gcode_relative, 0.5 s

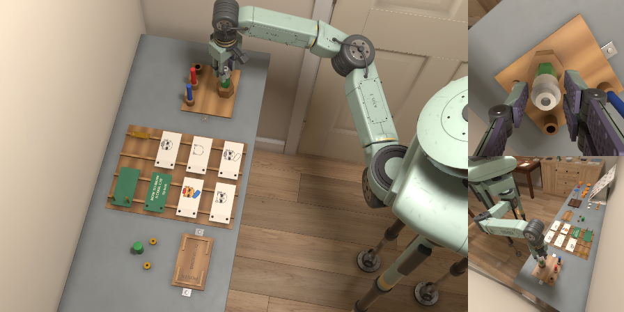R 788 -150 129, 0 0 -100, 30 95 0, 36. Base. Camera 313 731 1579, 20 -40 -90, -88 -47 2

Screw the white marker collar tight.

G91 G1 X-0.5 Y-0.1 Z-0.4 A0.2 B-0.1 C25.0 S36.1
